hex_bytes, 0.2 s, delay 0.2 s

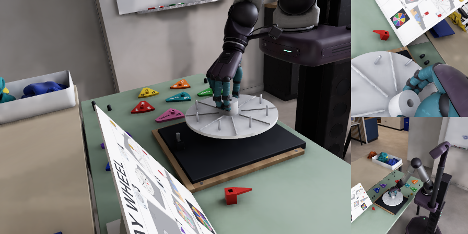R 108 331 710, 0 100 0, -63 0 -78, 34, tips 15 22 124, 24 71 125, 7 71 125, -11 43 56, -22 42 51. Base. Camera 448, -6 45 89, 99 12 0

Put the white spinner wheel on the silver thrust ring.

7FC7FC842800800800CBB800800800800800800800800800800800800800800800800800800
